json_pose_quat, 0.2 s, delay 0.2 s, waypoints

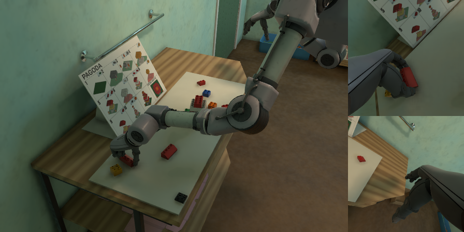R 401 -303 993, 1 -10 -100, 100 1 1, 96, tips 15 -12 123, 26 105 124, 5 106 125, -16 106 122, -40 102 103. L 424 557 785, 0 0 -100, -100 -2 0, 58, tips 14 -11 124, 24 -83 125, 5 -84 125, -11 -40 61, -27 -38 55. Base. Camera -239 1089 1583, 52 -62 -59, -77 -64 0
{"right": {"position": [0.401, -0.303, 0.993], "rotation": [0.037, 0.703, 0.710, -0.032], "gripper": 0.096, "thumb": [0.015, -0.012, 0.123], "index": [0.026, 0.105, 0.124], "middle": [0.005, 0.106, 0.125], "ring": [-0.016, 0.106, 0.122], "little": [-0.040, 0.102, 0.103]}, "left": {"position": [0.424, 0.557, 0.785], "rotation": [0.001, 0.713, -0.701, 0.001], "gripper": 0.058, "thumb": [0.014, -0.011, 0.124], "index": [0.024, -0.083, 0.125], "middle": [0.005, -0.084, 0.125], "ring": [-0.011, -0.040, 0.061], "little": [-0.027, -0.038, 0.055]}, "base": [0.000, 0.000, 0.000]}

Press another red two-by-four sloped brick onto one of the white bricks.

{"right": {"position": [0.401, -0.303, 0.992], "rotation": [0.036, 0.701, 0.711, -0.033]}, "left": {"position": [0.422, 0.543, 0.825], "rotation": [0.002, 0.708, -0.706, -0.002], "gripper": 0.043, "thumb": [0.018, -0.045, 0.117], "index": [0.023, -0.065, 0.123], "middle": [0.005, -0.067, 0.121], "ring": [-0.011, -0.041, 0.058], "little": [-0.027, -0.038, 0.054]}}
